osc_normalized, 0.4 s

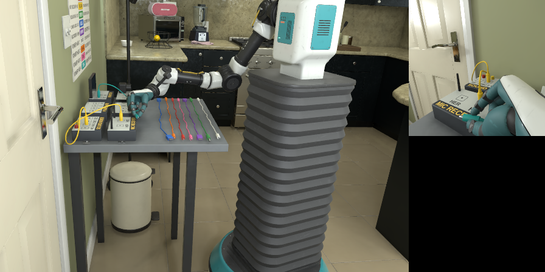R 571 -217 913, 27 74 -62, 93 -3 37, 0, tips 15 36 125, 16 58 126, 7 44 65, -10 42 58, -21 41 53. Base. Camera 954 1134 1338, -42 -84 -34, -90 43 6

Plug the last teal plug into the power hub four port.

[0.022, 0.003, -0.042, 0.015, 0.007, 0.028, 0.99, 0.000, 0.000, 0.000, 0.000, 0.000, 0.000, 0.000, 0.000, 0.000, 0.000, 0.000, 0.000, 0.000, 0.000, 0.000, 0.000, 0.000, 0.000]
